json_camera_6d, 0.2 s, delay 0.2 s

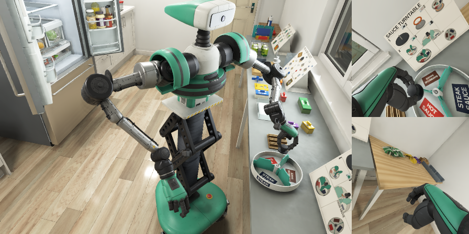R 17 351 905, 7 89 44, 49 36 -80, 29, tips 15 25 124, 23 69 125, 7 69 126, -10 40 66, -22 39 60. L 536 143 1168, -3 80 59, -96 -18 20, 26, tips 15 -26 124, 24 -68 125, 7 -67 125, -11 -43 56, -22 -42 50. Base. Camera 943, 2 -82 -58
{"right": {"position": [0.017, 0.351, 0.905], "rotation": [0.869, -0.269, 0.415, 0.490, 0.357, -0.795], "gripper": 0.029, "thumb": [0.015, 0.025, 0.124], "index": [0.023, 0.069, 0.125], "middle": [0.007, 0.069, 0.126], "ring": [-0.010, 0.040, 0.066], "little": [-0.022, 0.039, 0.060]}, "left": {"position": [0.536, 0.143, 1.168], "rotation": [-0.263, 0.566, -0.781, -0.964, -0.178, 0.196], "gripper": 0.026, "thumb": [0.015, -0.026, 0.124], "index": [0.024, -0.068, 0.125], "middle": [0.007, -0.067, 0.125], "ring": [-0.011, -0.043, 0.056], "little": [-0.022, -0.042, 0.050]}, "base": [0.000, 0.000, 0.000]}

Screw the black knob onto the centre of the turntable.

{"right": {"position": [0.018, 0.351, 0.904], "rotation": [0.869, -0.270, 0.415, 0.490, 0.357, -0.795], "gripper": 0.029, "thumb": [0.015, 0.025, 0.124], "index": [0.023, 0.069, 0.125], "middle": [0.007, 0.069, 0.126], "ring": [-0.010, 0.040, 0.066], "little": [-0.022, 0.039, 0.060]}, "left": {"position": [0.518, 0.164, 1.143], "rotation": [-0.341, 0.541, -0.769, -0.940, -0.219, 0.263], "gripper": 0.011, "thumb": [0.016, -0.039, 0.121], "index": [0.022, -0.061, 0.124], "middle": [0.007, -0.061, 0.123], "ring": [-0.011, -0.043, 0.055], "little": [-0.021, -0.041, 0.051]}, "base": [0.000, 0.000, 0.000]}
